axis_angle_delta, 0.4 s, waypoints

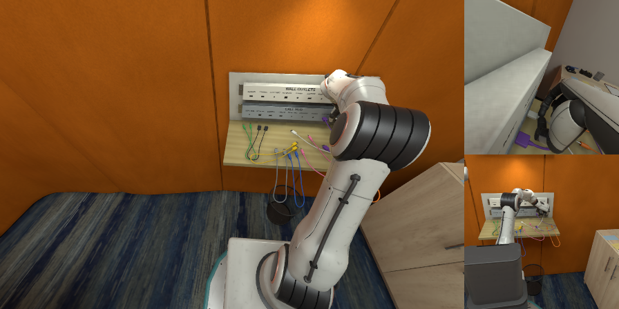R 702 -335 937, 28 -8 -96, -3 -100 7, 0, tips 23 55 155, 28 75 157, 10 64 91, -14 60 81, -31 58 74. Base. Camera 19 161 1418, 67 4 -74, 7 -100 0

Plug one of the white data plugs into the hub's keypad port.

position: -0.2 0.0 0.0; rotation: -0.03 0.79 0.61 0.5; gripper: 0.5; thumb: 0.2 -0.6 -0.1; index: -0.3 1.1 -0.1; middle: -0.1 -0.2 1.5; ring: 0.0 -0.3 1.2; little: 0.1 -0.3 1.1
base: 0.1 0.0 0.1
